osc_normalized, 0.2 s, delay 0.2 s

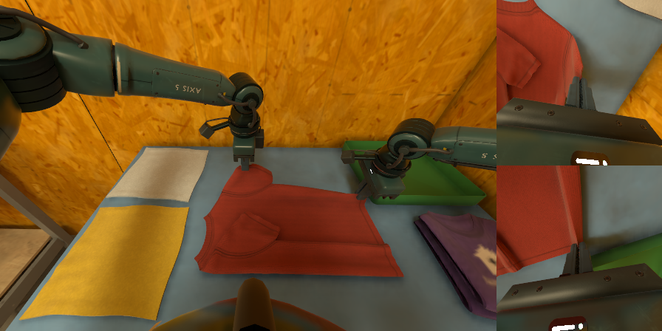R 472 -298 845, 20 -1 -98, 98 0 20, 4. L 516 19 905, 15 0 -99, 99 0 15, 3. Base. Camera 114 2 1248, 76 2 -65, 2 -100 0

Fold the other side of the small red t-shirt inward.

[-0.037, 0.001, 0.012, 0.001, -0.113, 0.001, 0.97, -0.148, -0.004, 0.022, 0.002, -0.089, -0.004, 0.99, 0.000, 0.000, 0.000]
